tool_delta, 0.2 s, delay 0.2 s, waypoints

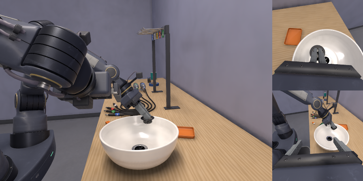R -113 121 453, 0 51 86, 100 1 -1, 110. L 32 267 683, 62 77 -17, -27 1 -96, 5. Camera 416, -1 23 97, 100 5 0

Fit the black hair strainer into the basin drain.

R500500500500500500500 L431547518499500500495
